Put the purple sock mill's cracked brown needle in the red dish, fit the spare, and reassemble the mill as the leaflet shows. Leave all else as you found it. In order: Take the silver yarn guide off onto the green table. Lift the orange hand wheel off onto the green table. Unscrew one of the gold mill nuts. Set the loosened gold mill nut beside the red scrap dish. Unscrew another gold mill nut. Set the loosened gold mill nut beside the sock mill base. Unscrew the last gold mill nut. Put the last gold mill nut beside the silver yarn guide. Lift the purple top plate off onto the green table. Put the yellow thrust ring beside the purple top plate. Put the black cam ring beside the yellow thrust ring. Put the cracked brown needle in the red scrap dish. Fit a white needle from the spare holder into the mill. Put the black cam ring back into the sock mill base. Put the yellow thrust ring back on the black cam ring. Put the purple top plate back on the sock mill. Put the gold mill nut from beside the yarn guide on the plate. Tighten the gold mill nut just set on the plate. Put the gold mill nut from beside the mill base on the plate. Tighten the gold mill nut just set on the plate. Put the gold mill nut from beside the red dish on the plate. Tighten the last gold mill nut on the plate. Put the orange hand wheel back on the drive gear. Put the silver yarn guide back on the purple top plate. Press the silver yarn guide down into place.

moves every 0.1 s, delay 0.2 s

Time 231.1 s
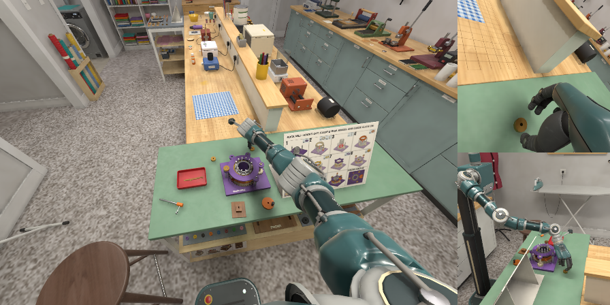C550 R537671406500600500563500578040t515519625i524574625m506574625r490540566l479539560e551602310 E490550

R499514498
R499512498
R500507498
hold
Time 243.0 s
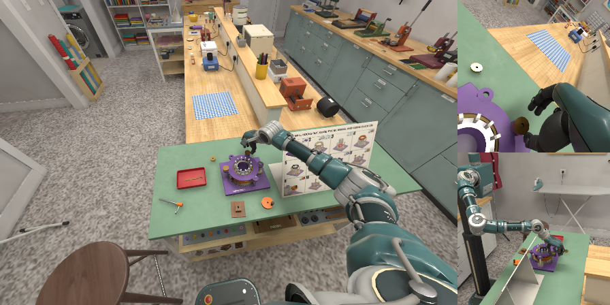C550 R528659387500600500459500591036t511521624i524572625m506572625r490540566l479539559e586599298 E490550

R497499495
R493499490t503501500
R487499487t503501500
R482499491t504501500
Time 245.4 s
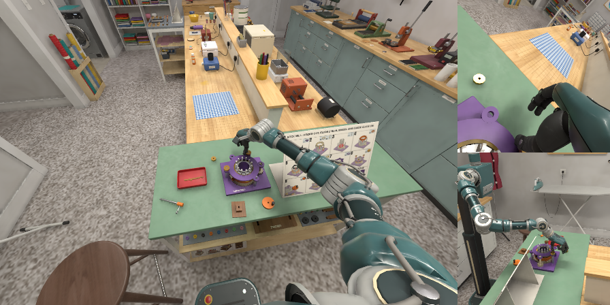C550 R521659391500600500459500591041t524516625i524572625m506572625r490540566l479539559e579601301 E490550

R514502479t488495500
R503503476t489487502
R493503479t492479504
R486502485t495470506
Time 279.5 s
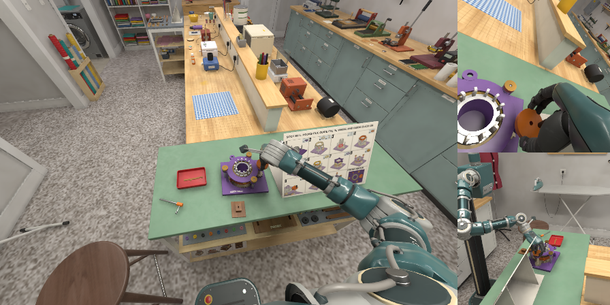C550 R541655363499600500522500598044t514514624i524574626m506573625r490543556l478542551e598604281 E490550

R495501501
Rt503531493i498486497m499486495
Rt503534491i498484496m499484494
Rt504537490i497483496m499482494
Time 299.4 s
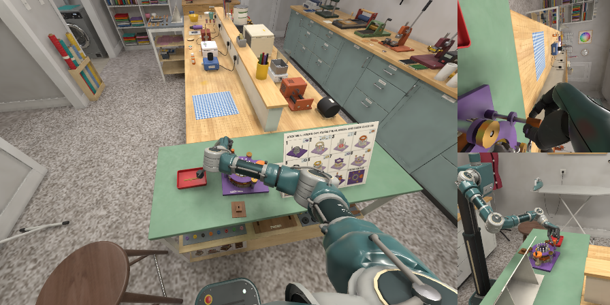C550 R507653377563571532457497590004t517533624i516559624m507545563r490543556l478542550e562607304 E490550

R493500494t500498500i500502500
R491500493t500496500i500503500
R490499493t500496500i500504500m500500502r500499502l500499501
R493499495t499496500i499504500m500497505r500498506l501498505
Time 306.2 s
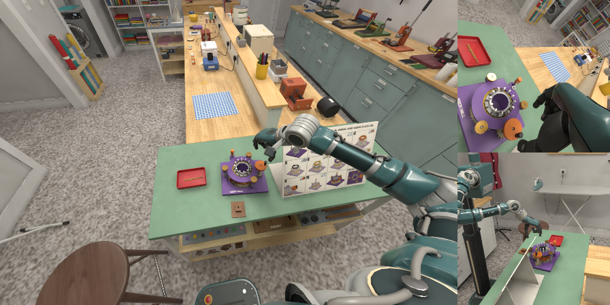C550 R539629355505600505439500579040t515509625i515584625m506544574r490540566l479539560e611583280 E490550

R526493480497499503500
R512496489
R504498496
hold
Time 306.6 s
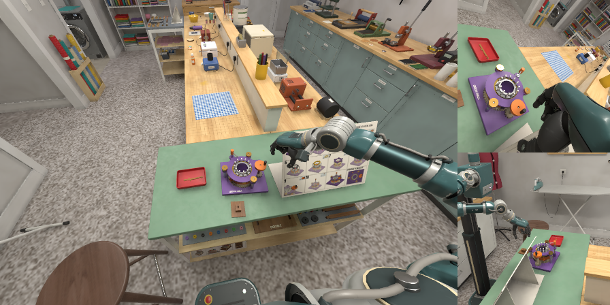C550 R552625346500600500437499577040t515509625i515584625m506544574r490540566l479539560e621568267 E490550

hold
hold
hold
hold
R498500497
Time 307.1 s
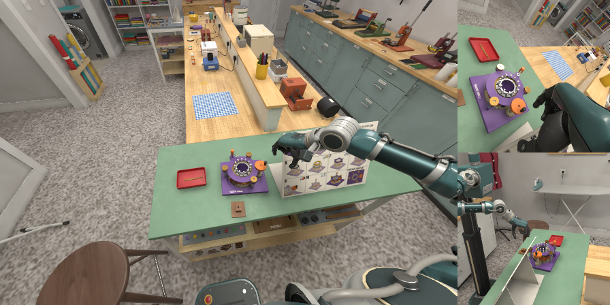C550 R553625345500600500437500577040t515509625i515584625m506544574r490540566l479539560e622566265 E490550

hold
hold
R499500499
hold
hold
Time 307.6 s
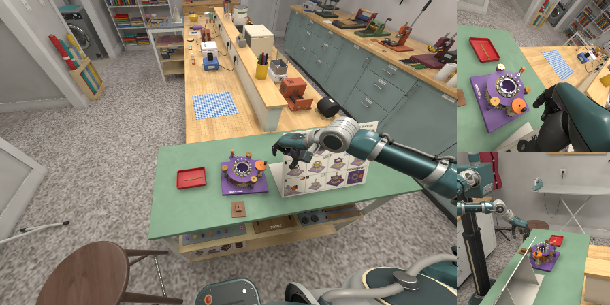C550 R553625345500600500437500577040t515509625i515584625m506544574r490540566l479539560e622566265 E490550

hold
hold
hold
hold
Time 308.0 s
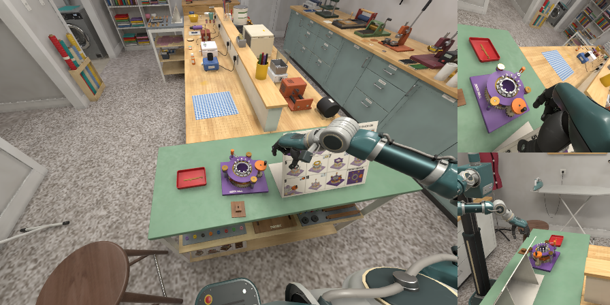C550 R553625345500600500437500577040t515509625i515584625m506544574r490540566l479539560e622566265 E490550

hold
hold
hold
hold
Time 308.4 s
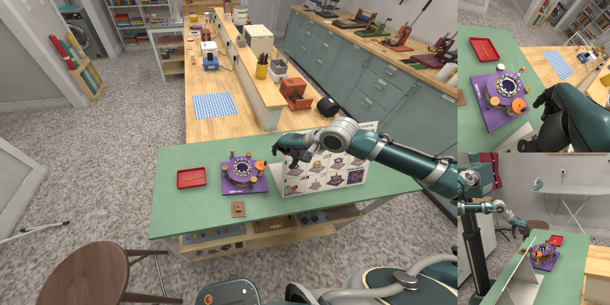C550 R553625345500600500437500577040t515509625i515584625m506544574r490540566l479539560e622566265 E490550

done
